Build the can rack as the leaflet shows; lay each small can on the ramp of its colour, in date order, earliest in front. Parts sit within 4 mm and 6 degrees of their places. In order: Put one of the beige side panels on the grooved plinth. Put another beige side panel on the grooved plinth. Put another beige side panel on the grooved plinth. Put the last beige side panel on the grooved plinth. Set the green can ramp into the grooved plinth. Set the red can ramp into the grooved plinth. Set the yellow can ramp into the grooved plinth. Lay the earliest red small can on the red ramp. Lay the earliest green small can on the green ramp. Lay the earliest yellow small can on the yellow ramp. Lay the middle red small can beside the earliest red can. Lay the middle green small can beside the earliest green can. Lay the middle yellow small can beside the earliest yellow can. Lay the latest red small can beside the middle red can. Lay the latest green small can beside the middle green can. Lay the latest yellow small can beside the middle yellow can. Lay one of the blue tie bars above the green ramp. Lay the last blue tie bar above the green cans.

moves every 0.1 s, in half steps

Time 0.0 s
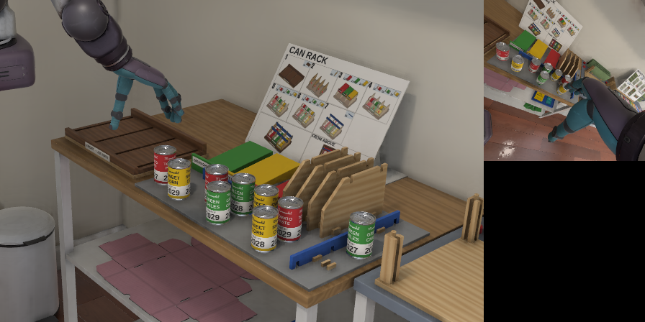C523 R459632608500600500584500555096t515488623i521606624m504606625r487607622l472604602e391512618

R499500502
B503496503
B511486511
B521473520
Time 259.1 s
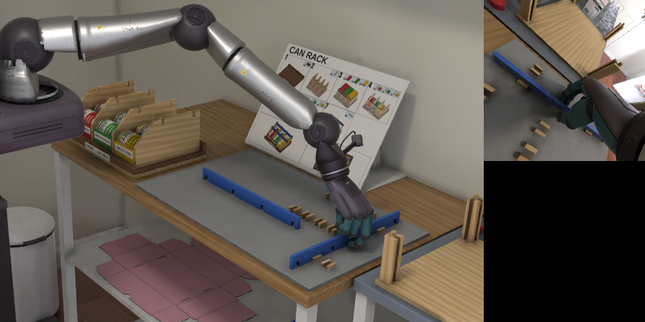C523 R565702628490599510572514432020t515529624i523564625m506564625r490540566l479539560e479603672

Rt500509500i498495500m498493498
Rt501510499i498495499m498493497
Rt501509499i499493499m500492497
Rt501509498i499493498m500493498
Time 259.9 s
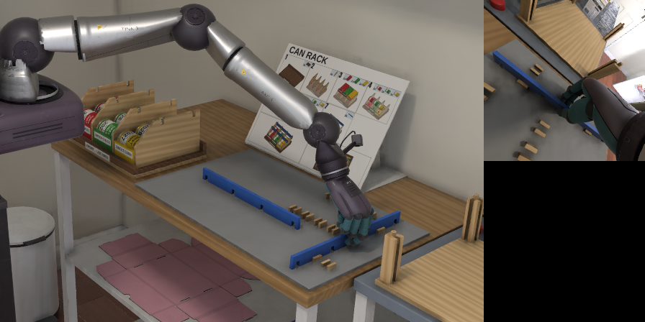C523 R565702628490599510572514432003t516538625i522557625m505555623r490540566l479539560e478603672

Rt500519493
hold
hold
R498480499
R498456499
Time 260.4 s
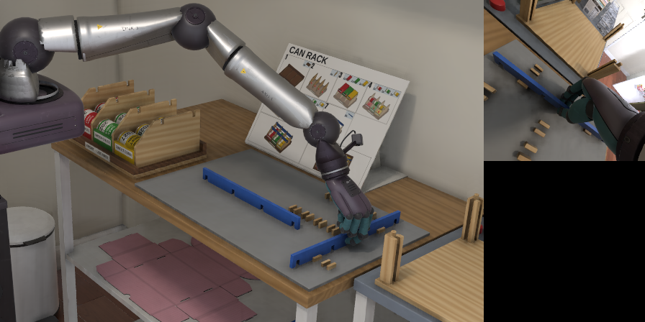C523 R565701628490599510572514432003t516539625i522557625m505555623r490540566l479539560e478602672

R498422499e488452514
R497396500e484436515
R497374500e480424514
R496364502e477420512
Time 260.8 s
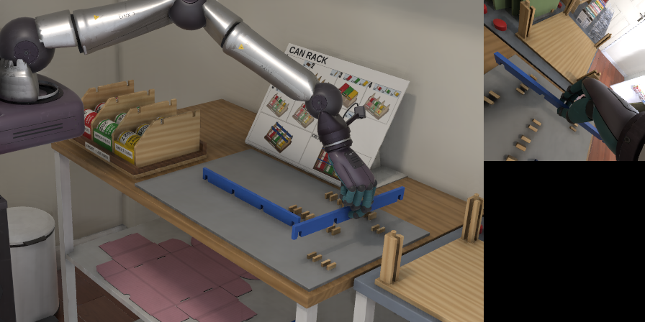C523 R565683627490599510572514432003t516539625i522557625m505555623r490540566l479539560e476592674

R491362508500498500500e471418515
R483366517500494500500e465416520
R466376537500488500500
R450394558500480500500
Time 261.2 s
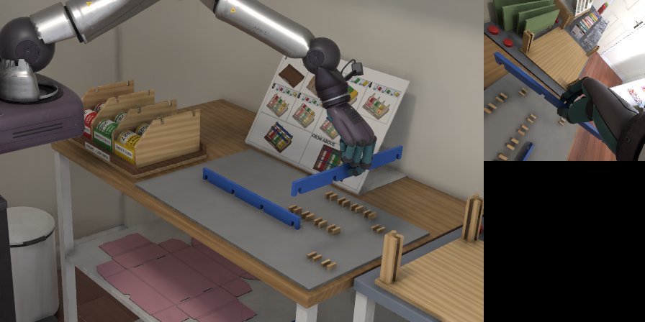C523 R562660631490599509575514435003t516539625i522557625m505555623r490540566l479539560e470577678

R432422582500474500500
R421450595499470502500
R414476603499468502500
R411490606500466500500
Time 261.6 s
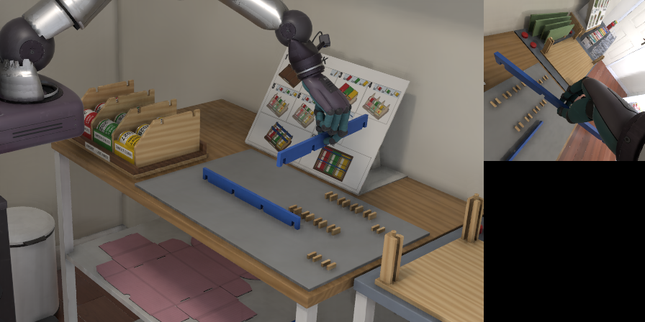C523 R549652648489599507585513449003t516539625i522557625m505555623r490540566l479539560e457561686

R410498607502466501500
R409500606502466501500
R410502607502466501500
R411500606500466500500
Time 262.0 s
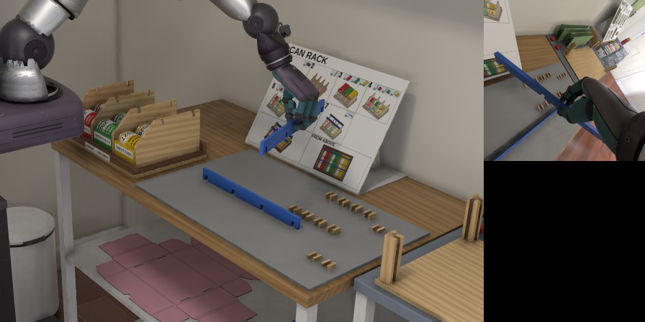C523 R533652666487599505594514467003t516539625i522557625m505555623r490540566l479539560e444549689

R411500606500464500500e428460517
R411500606499466502500e429464515
R411500606500466500500e433466511
R411500606500466500500e434468506
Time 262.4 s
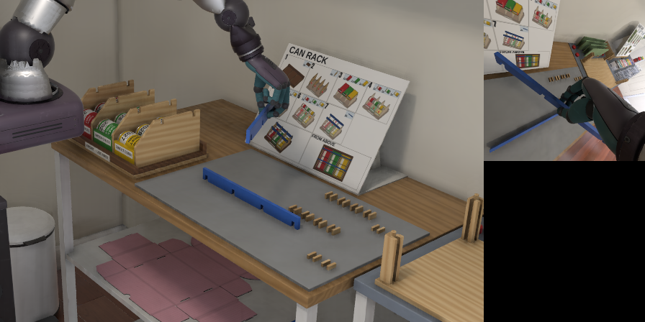C523 R518653685487599502598513487003t516539625i522557625m505555623r490540566l479539560e431542692

R410500605502466501500
R410502605502466501500
R411500606502466501500
R411500606500466500500
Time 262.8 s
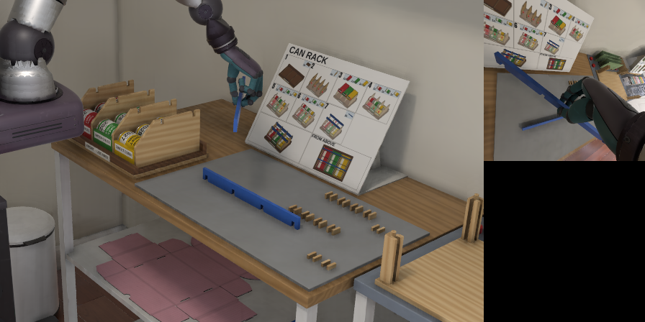C523 R503653703487599499599513508003t516539625i522557625m505555623r490540566l479539560e420537692

R411500606500466500500
R411500606500466500500
R410500605500464503500
R411500606502466501500
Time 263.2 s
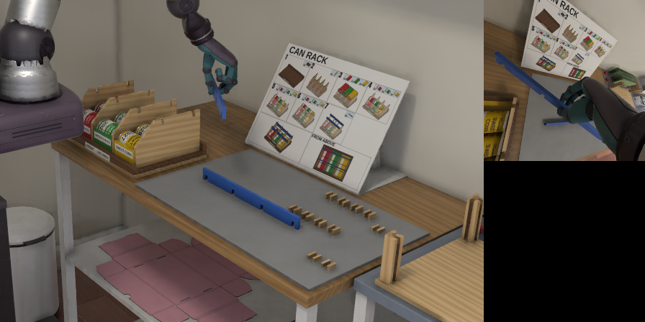C523 R488653722487599496595514528003t516539625i522557625m505555623r490540566l479539560e411536694

R413500604502466501500
R411500603500466500500
R411500603500466500500
R410500605500466500500
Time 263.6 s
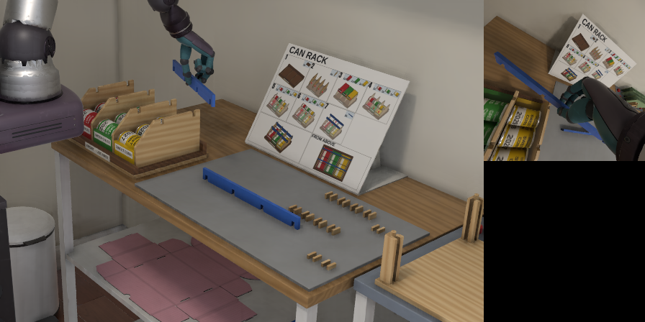C523 R473653741488599493587514547003t516539625i522557625m505555623r490540566l479539560e403535696

R411500606502466501500
R413500604502466501500
R415500599502466501500e469514524
R420500592500468500500e471514525
